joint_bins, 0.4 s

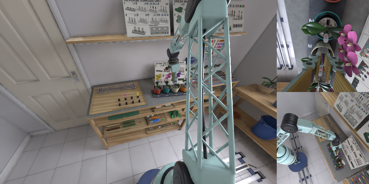R joints 22 44 90 -23 45 92, 809 -414 159, -4 -29 -96, 99 -13 0, 11. Torso joints 155. Camera 62 190 744, 74 -18 -65, -24 -97 0

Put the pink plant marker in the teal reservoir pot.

122 115 137 130 133 130 16 128
